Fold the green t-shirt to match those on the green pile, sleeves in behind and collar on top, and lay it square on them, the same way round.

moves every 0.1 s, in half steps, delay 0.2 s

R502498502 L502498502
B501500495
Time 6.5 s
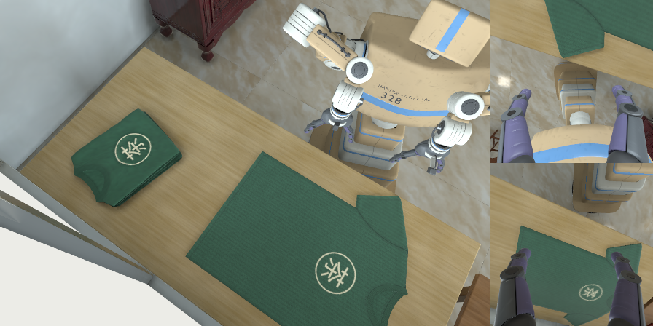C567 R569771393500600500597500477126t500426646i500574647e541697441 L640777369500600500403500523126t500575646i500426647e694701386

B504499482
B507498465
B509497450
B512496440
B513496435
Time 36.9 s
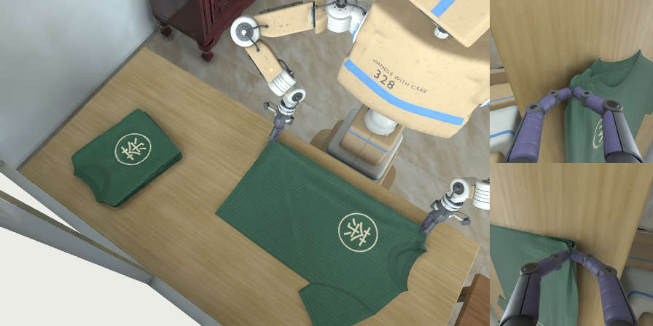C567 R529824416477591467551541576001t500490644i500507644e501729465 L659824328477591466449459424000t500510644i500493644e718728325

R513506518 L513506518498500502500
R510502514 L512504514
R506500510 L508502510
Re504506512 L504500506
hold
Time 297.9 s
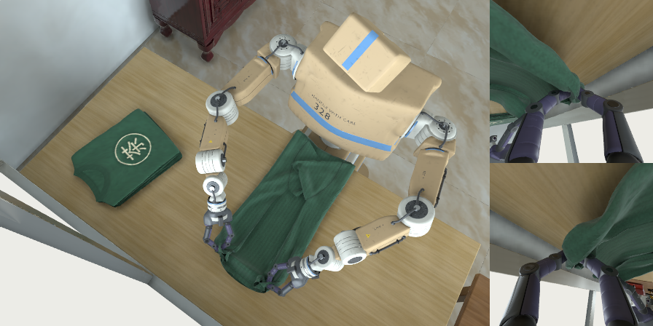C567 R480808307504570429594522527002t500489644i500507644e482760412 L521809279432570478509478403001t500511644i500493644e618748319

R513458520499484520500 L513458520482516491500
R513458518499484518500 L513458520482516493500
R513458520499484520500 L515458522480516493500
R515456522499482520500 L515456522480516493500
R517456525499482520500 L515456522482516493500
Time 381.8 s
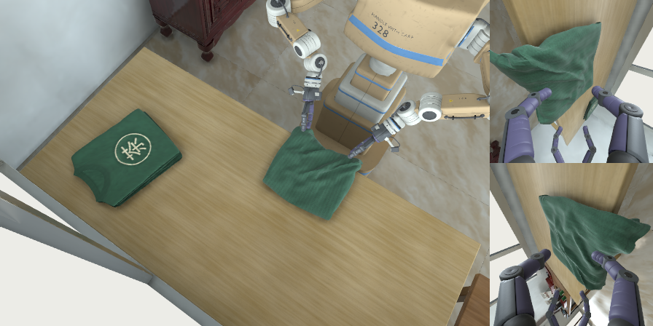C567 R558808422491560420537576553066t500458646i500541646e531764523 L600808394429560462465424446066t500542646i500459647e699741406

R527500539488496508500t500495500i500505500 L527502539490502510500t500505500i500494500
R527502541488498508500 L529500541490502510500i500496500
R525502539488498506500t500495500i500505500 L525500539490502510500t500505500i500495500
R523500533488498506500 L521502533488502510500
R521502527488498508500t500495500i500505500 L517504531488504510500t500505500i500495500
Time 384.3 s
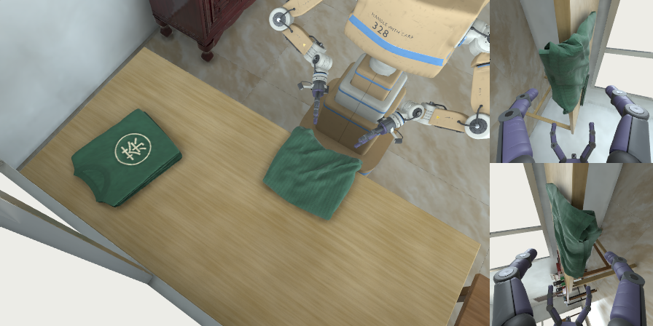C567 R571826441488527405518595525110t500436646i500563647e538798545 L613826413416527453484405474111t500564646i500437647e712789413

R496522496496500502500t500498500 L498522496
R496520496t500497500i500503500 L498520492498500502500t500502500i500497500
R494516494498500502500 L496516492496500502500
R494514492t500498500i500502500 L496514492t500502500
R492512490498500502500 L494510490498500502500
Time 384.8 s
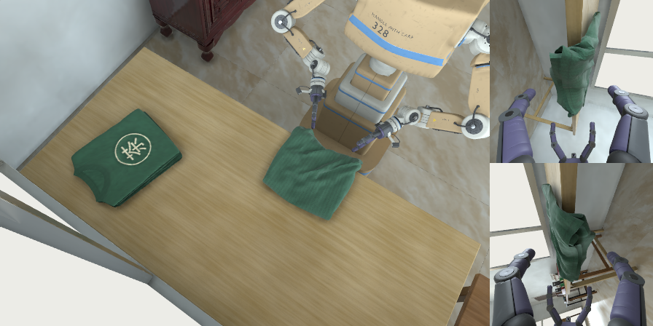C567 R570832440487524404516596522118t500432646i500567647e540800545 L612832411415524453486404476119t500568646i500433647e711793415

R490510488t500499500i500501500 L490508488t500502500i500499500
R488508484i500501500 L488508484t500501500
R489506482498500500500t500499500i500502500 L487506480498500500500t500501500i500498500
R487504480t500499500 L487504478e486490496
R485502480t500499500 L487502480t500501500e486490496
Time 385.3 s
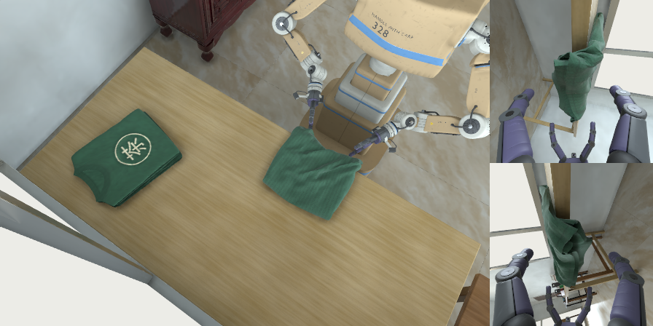C567 R567836436487523404515597521123t500430646i500569647e541801543 L610836408415522452487403478124t500571646i500431647e710794416

R485500478500500502500 L487500480e488492496
R487498480 L487498480e490494496
R487496480 L487498478e490492496
R485496478 L485498478500500500500e488492496
R483496473 L485496476e486492496
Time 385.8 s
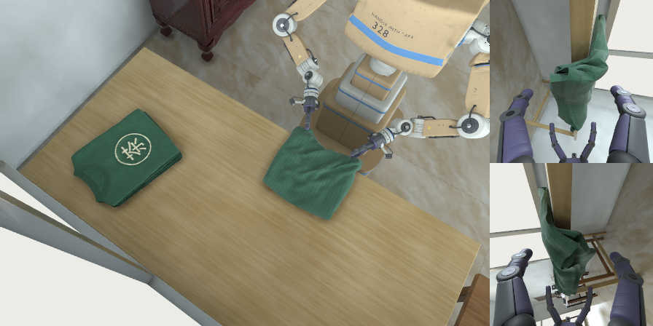C567 R563837430487522403514597520126t500429646i500571647e542800539 L606837402415522452487403479126t500572646i500429647e707792415

R483498473 L483496473
R483496475 L483496473
R483496477 L485498476
R485496478 L485498478
R487498478 L487496480
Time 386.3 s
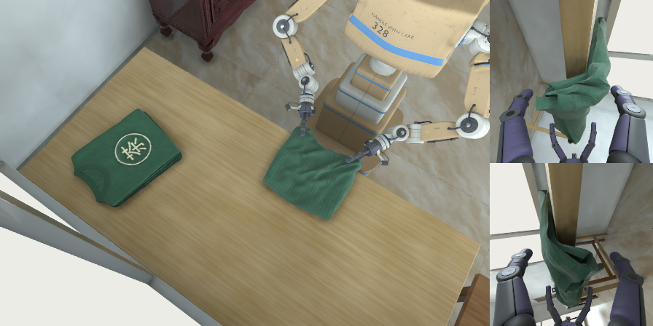C567 R558837423487522403514597520126t500429646i500571647e542799535 L601837394415522452487403479126t500572646i500429647e704790414

R489498482 L489496482
R490496488i500499500 L490496486t500498500i500501500
R494496492 L494496492t500499500
R496494496t500504500i500496500 L498494498t500496500i500504500
R500484500t500508502i500490503 L500484500t500493502i500510503
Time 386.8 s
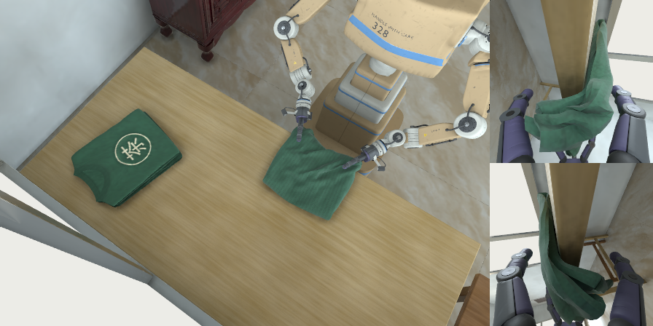C567 R555837417487522403514597520126t500429646i500571647e542798532 L597837389415522452487403479126t500571646i500429647e701789414

R502474504t500504500i500496500 L502474502t500496500i500503500
R504472506t500503499i500497499 L506472506t500497499i500503499
R506478510t500507499i500494498 L508478508t500493499i500506498
R510482512t500502501i500495501 L510482512t500498501i500504501
R510486514t500511502i500483502 L510486514t500489502i500517502
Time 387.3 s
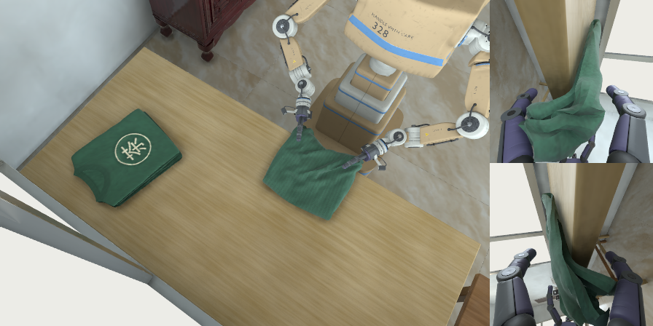C567 R554833417487522403514597520113t500435646i500564647e541796532 L597833389415522452487403479113t500565647i500436648e702787412

R510490512t500502500i500496500 L508490512t500499500i500504500
R508492510t500501499 L506492510i500500499
Rt500499498 L504494506t500501498i500496498
Rt500499500i500499500 Lt500500499i500499499
Rt500509501i500484500 Lt500491501i500515500
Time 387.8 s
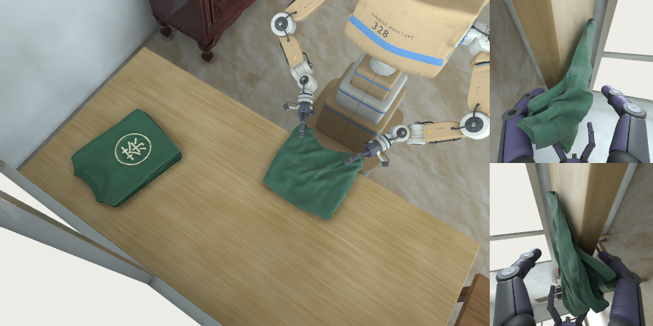C567 R556830420487522403514597520095t500442647i500554648e539795534 L599830391415522452487403479096t500558647i500446648e705785411

Rt500502500i500501500 Lt500499500i500500499
Li500497500
Rt500497499i500509499 Lt500503499
hold
hold
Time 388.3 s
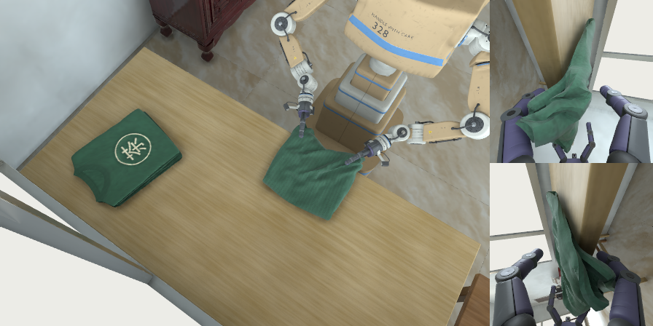C567 R556830420487522403514597520090t500445646i500552647e539795534 L599830391415522452487403479092t500556646i500448647e705785411

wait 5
R502498504t500502500i500499500 L504498504t500496500i500504499
R504500506t500508501i500492501e500498496 L504500506t500491500i500506500
R506500508t500506500i500495500e500498496 L504500508t500494500i500503500
R506498506t500503500i500495500 L504500506i500504500
R504498506i500496500 L506498506t500492500i500516500
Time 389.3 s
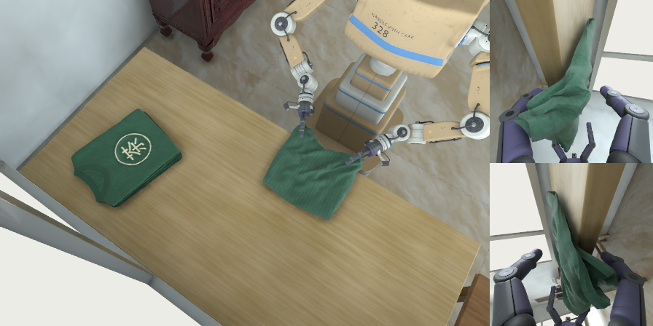C567 R556831421487522403514597520091t500446646i500554647e539795534 L599831392415522452487403479089t500553646i500447647e705786411

R504498506t500506500i500495500 L506498506t500494500i500505500
R506498506t500502500i500495500 L504498506t500499500i500504500
R506498506t500508500i500495500 L504498506t500501500i500502500
R504498506t500501500i500495500 L504498508i500503500
R504498506t500507500i500495500 L506498506t500497500i500505500
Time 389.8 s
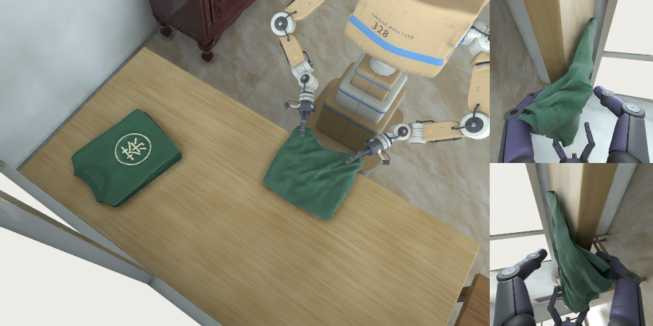C567 R557831422487522403514597520076t500453646i500546647e539795535 L600831393415522452487403479072t500545646i500456647e705786412

R506498506t500501500i500495500 L506498506t500495500
R506498506t500504500i500495500 L504498506t500495500i500505500
R504498506t500505500i500495500 L504498506t500495500i500504500
R504498506i500495500 L504498506t500495500i500505500
R504498506t500505500i500495500 L506498506t500495500i500505500
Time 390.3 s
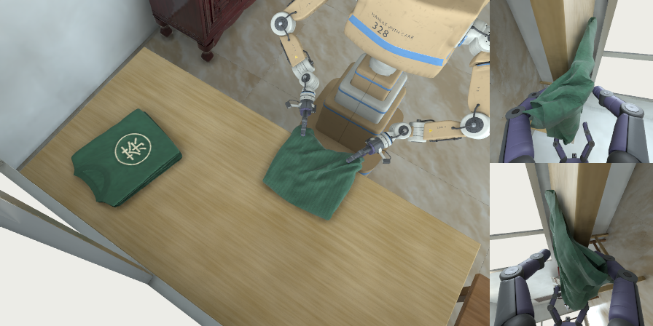C567 R558831423487522403514597520065t500458646i500539647e539796536 L601831394415522452487403479064t500542646i500461647e706787412

R506498506t500505500i500495500 L506498506t500495500i500505500
R506498508t500505500i500495500 L504498506t500495500i500505500
Rt500505500i500495500 L504498506t500495500i500505500
R504500506t500505500i500495500 L504498508t500495500i500505500
R504500506t500507498i500489497 L506498506t500495500i500506500
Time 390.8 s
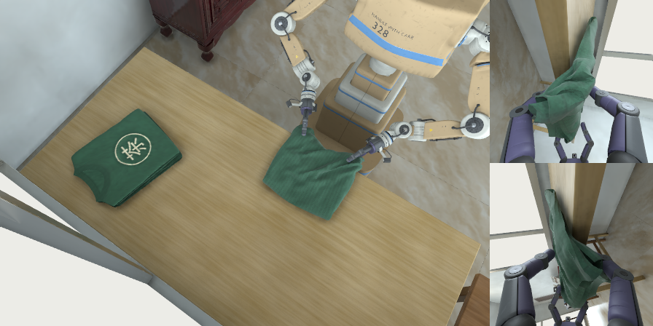C567 R559832424487522403514597520050t500466646i500533647e539796536 L602832396415522452487403479050t500534646i500468647e706787412

R504498506t500517495i500476492 L504498506t500495500
R504498506t500525491i500465485 L504500506t500495500i500506500
R506498506t500523492i500470487 L504498508t500495500e494498500
R506498508t500517494i500479491 L504498506t500495500i500506500
Rt500515495i500483494 L504496506t500495500
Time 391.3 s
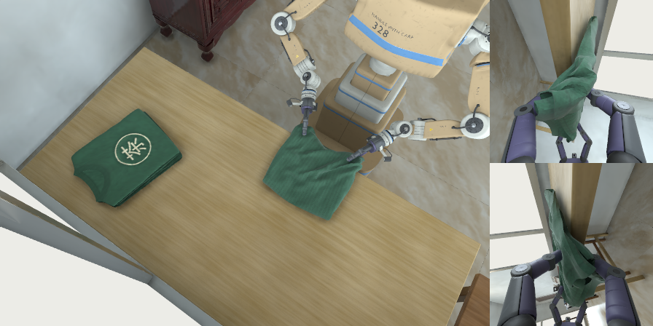C567 R560832426487522403514597520009t500484642i500510640e539797537 L603832397415522452487403479035t500527646i500475647e707788412

R504498506t500516494i500482492 L504498506t500495500i500506500
R504498506t500518492i500480490 L504498504t500495500
Rt500517493i500481491 L504498504t500494498i500510497
Rt500515494i500484493 Lt500486494i500522490
Rt500513495i500486494 Lt500482492i500527487
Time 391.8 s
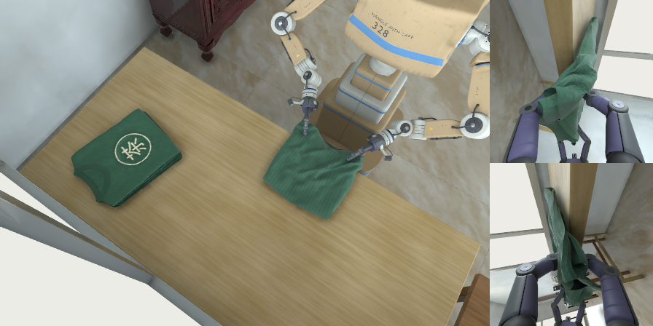C567 R561832427487522403514597520004t500486644i500507642e540797538 L603832398415522452487403479020t500519646i500482647e707788412

Rt500515494i500484493 Lt500484494i500522489
Rt500520491i500477488 Lt500481491i500525486
Rt500521490i500475487 Lt500480490i500526484
Rt500522489i500475486 Lt500480490i500527484
Ri500474486
Ri500474485
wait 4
R502492502 L502492502
R502488502 L502488502
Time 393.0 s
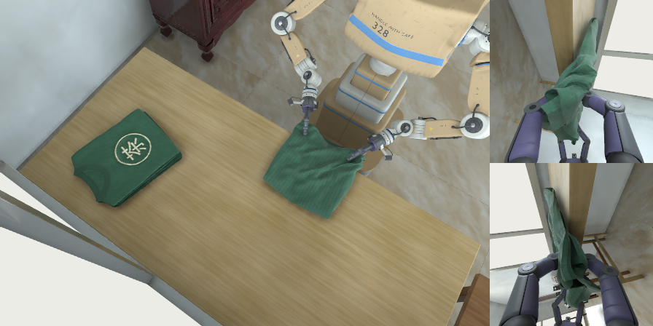C567 R561832427487522403514597520004t500486645i500507643e540797538 L604832398415522452487403479004t500513644i500492644e707788412

R500482502502500498500 L502482502502500498500t500480490
R500478500 L500480500
R500476500502500498500 L500476500502500498500
R502472500504500498500 L500472500504500498500
R500468500504500498500 L500468500504500498500
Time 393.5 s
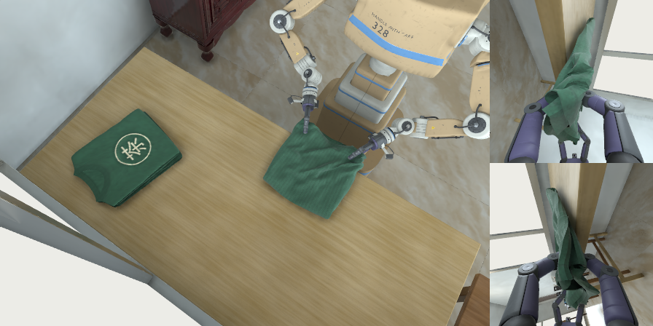C567 R561829427487523404515597521004t500487645i500507643e538795538 L603829398415523452486403478004t500512644i500492644e708786411

R498466500504498496500 L500464498504500498500i500528484
R498460498504498496500 L498460498506500496500
R498458498506500496500 L498458498506502496500t500480490
R498456496506500496500 L498456496506502496500
R498452494508500494500 L498452496506500494500e504448484
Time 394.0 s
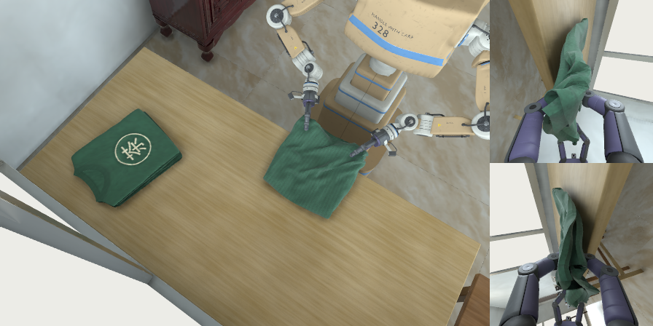C567 R560820426488527405518595525004t500487645i500507643e535790538 L603820397416527453484405473004t500512644i500492644e710779408

R496452494508500494500 L496452494508500494500
R494452494508500494500e482450485 L494452492510500494500i500528483
R492450490510498494500e487448482 L494450490510500492500
R492452488510498494500e491452480 L494452488508500492500
R490454488510500494500 L492452488508502492500
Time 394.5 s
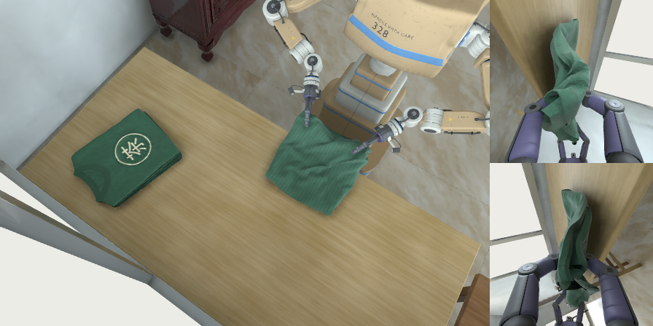C567 R559809424490535407523592532004t500487645i500507643e530780537 L601808395417535456480408466004t500512644i500492644e712767405

R490454488510500494500 L492452486510500492500
R490452488510500492500 L490452486510500492500
R490452486510500492500 L490452486510500492500
R490452486512500494500 L492454486510500492500
R490452488512500494500 L492452486510500492500t500480490
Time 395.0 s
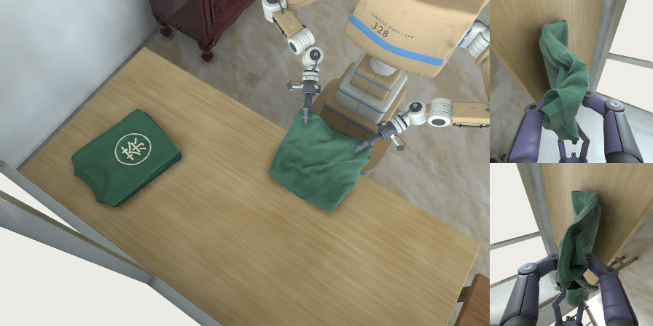C567 R556797420492543410528587539004t500487645i500507643e528768531 L599797391419543460474413459004t500512644i500492644e710754404

R490452490510500494500 L492452488510500492500
R492452488510500494500 L492452488508500492500
R492452488510500494500 L492452488508500492500
R492450488510500494500 L492452488508500492500
R490450488510502494500 L492450486510498494500
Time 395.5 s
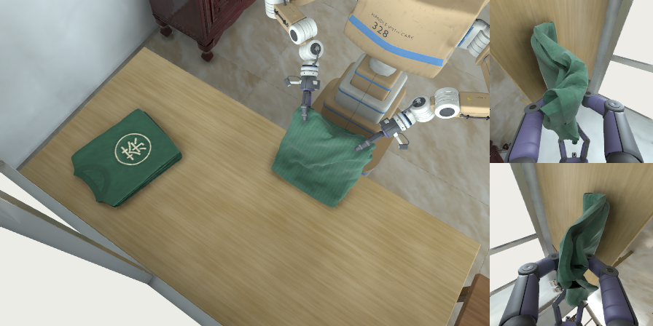C567 R553785416495552415533581548004t500487645i500507643e529756525 L597785387423552464468419451004t500512644i500492644e707743405

R490450488510502494500 L490450486510498492500
R492452488512500494500t500522489 L492450488508500492500
R492450490510500494500 L494450490508500492500
R494450494510502494500 L496450494510498492500
R498452498510502494500 L498452496510498492500
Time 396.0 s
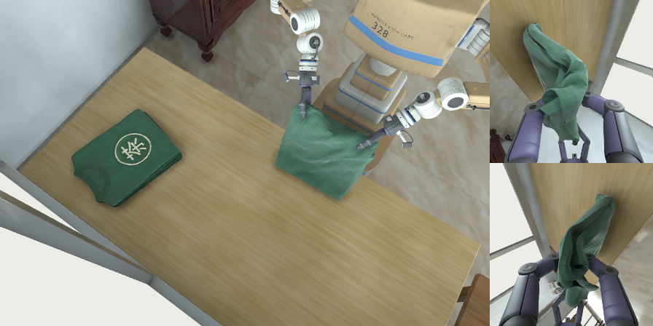C567 R551773413498560420538574555004t500487645i500507643e533745518 L594773383426560469463426444004t500512644i500492644e701734407

R502450502510502494500 L500450500508498492500
R504450506510500494500 L504450506508500494500
R508448512510500494500 L510448514508500494500
R513448518510502494500i500473484e530446493 L513450518508498492500
R517452523510502494500e532440495 L515452522510498492500
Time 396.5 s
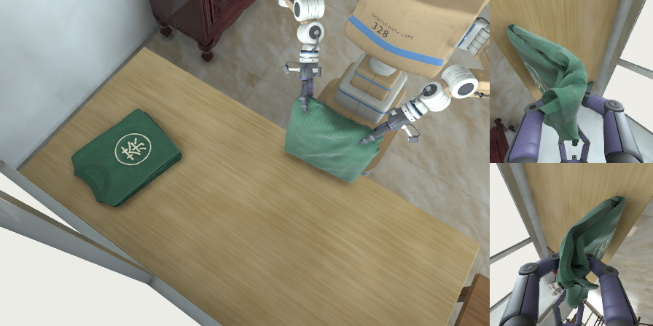C567 R550760413501568426543566562004t500487645i500508643e540733513 L594760383431567474459434438004t500512644i500491644e695725412

R517456527512500494500e532448499 L517456527510500492500t500480490
R517466527510500496500e526456501 L517464527508500492500
R517472529508502496500e520464507 L519472527506498492500
R519478531508502496500e512472510 L519480529506498494500i500529482e500478516
R521482533506500498500e508476514 L521482531506500496500e510478512
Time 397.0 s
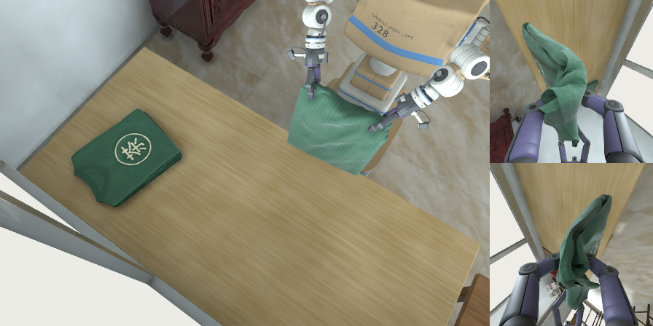C567 R554750418504574433546558567004t500487645i500508644e547719514 L598750389436574479455442432003t500511644i500491644e692716417

R523484533504500498500e503478518 L523484533504500496500e514478510
R523488533504500498500e501480518 L523488533502500496500e512484508
R521490531506500498500e504480516 L521488533502500496500e514484508
R521492531e503482518 L521492531504500496500e514484508
R519492529504500498500e501484518 L521492527e512488506
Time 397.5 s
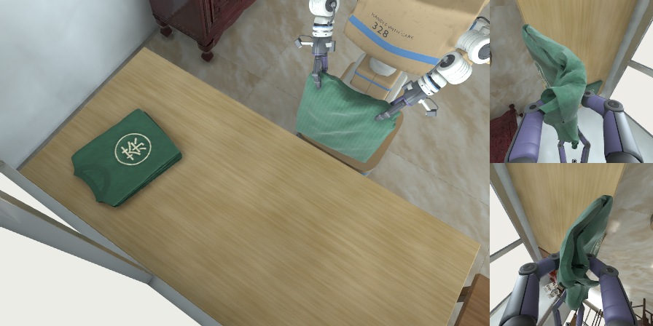C567 R560746426505577436548554569004t500487645i500508644e548713519 L603746397439577481454446430003t500511644i500491644e696710420

R517494527504500498500e501486518 L519494527504500498500e510494504
R515494524e502488514 L515494524502500498500e508494504
R513496520502500498500e500492512 L513498520502500498500e506494504
R512498516502500498500e502492508 L512498516502500498500e506494504
R510498514e502494506 L510496512e504494504
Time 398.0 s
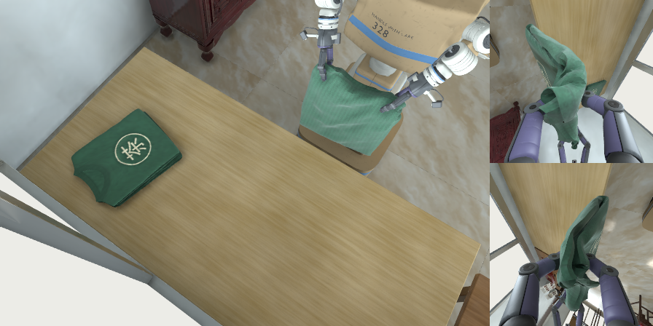C567 R564745433506579439549551571004t500488645i500508644e548708525 L608745404441579483453449428003t500511644i500491644e700707422

L506496508e500496504
hold
hold
hold
hold
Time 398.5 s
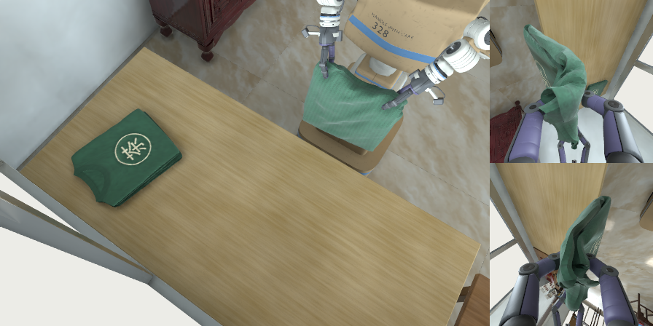C567 R565745435507579439549550571004t500488645i500508644e548707527 L609745405441579484453450428003t500511644i500491644e702705423

hold
hold
hold
hold
hold
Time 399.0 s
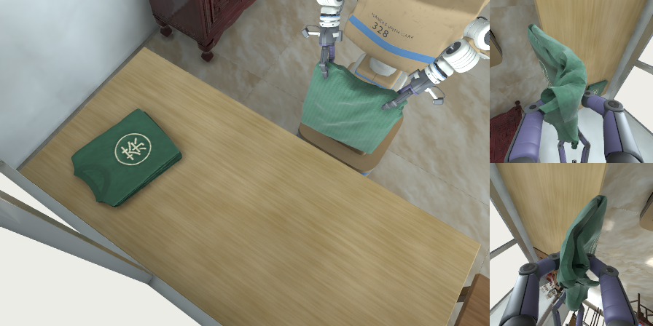C567 R565745435507579439549550571004t500488645i500508644e548707527 L609745405441579484452450428003t500511644i500491644e702705423

hold
hold
hold
hold
B503497499
B507494498
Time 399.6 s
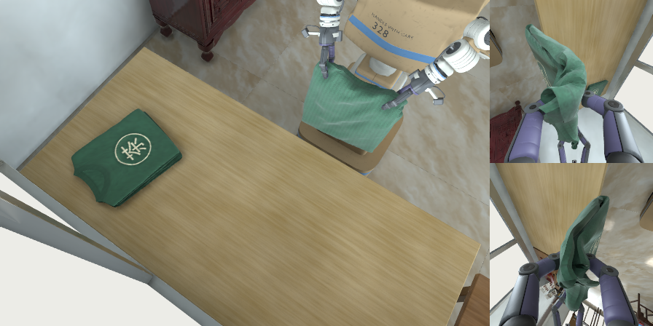C567 R565745435507579439549550571004t500488645i500508644e548707527 L609745405441579484452450428003t500511644i500491644e702705423

B511490498
B514487497
R500498504 L500498504 B517484496
B521481495
B525478494
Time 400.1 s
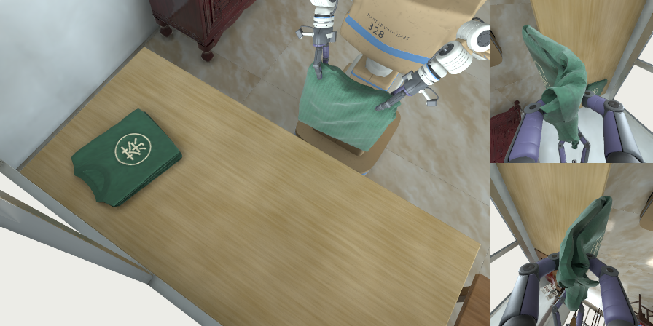C567 R559745434506579439550550571004t500488645i500508644e542707526 L603745404441579484452450428003t500511644i500491644e696705421

B528475493
B531472493
B534470493
B537468492
B538466491
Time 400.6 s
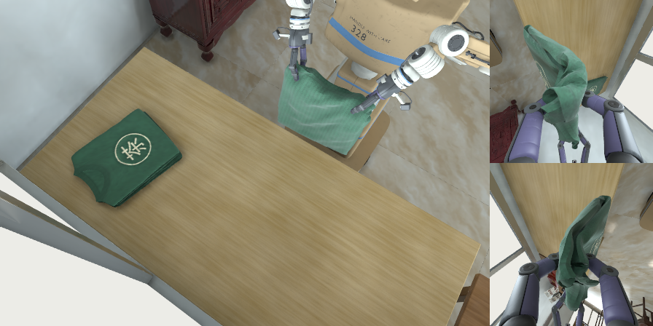C567 R539745432505579439551550570004t500488645i500508644e524707525 L582745401441579486450450429003t500511644i500491645e676705416

B540463490
B542461490
B544461490
B546459489
B546458489
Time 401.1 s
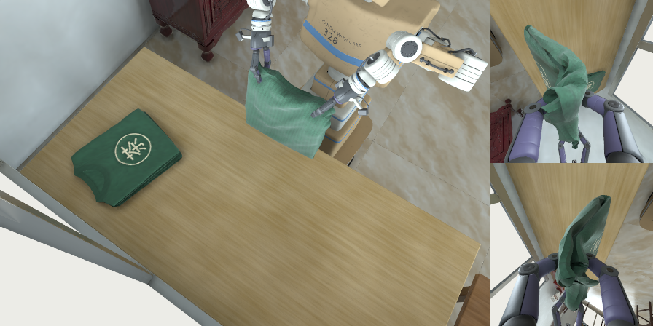C567 R509745430503579439553550568004t500488645i500508644e497707523 L551745398440579488448450431003t500511644i500491645e645705409

B546458490
B546459490
B547458489
B546458489
Li500530482 B546458489
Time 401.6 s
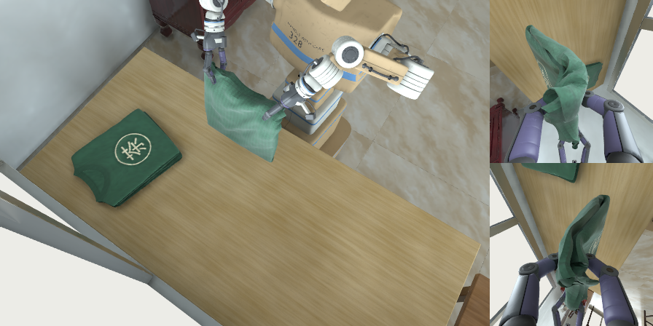C567 R473745429501579439556550566004t500488645i500508644e464707522 L513745395440579490445450433003t500511644i500491645e608705402

B545460489
B544460490
B541462491
B540464491
B538466491
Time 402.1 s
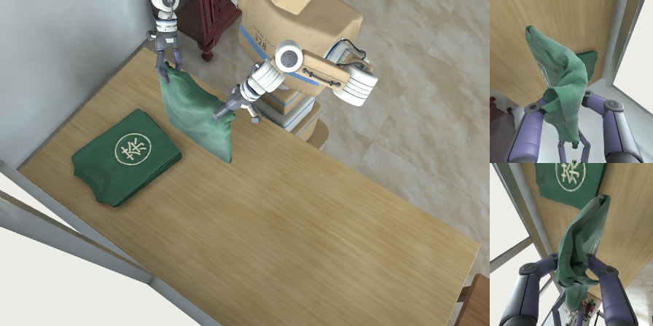C567 R436745428498579439559550564004t500488645i500508644e432707522 L476745393439579492443450435003t500511644i500491645e570705397

B535468491
B533470492
B531472493
B527476494
B525478494
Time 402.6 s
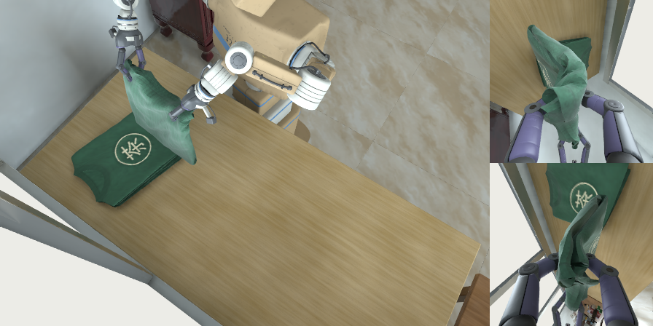C567 R407745430496579439561550562004t500488645i500508644e406707524 L445745393439579494441450437003t500511644i500491645e540705394

B522481495
B518484496
B513488497
B510491498
B507494499
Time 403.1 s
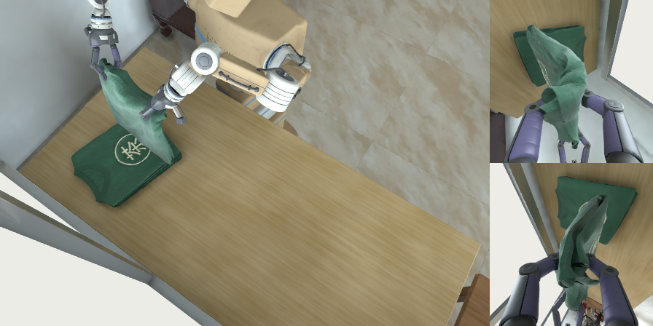C567 R388745431495579439562550560004t500487645i500508644e389707525 L426745393439579496439450438003t500511644i500491645e521705392

hold
hold
hold
hold
hold
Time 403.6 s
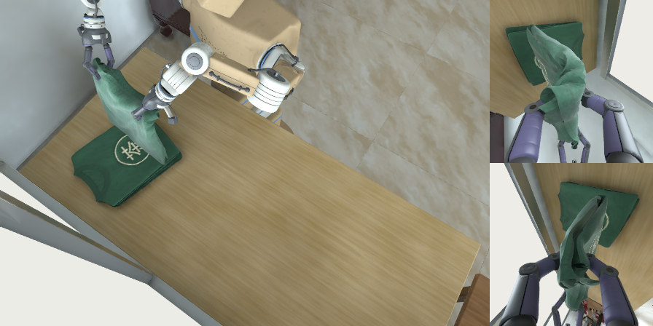C567 R384745431495579439562550560004t500487645i500508644e385707525 L421745393439579496439450439003t500511644i500491645e516705392

hold
hold
hold
hold
hold
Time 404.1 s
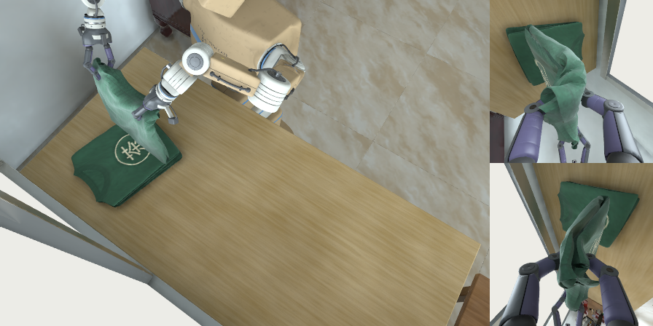C567 R385745431495579439562550560004t500487645i500508644e385707525 L421745393439579496439450439003t500511644i500491645e516705392

hold
hold
hold
hold
hold
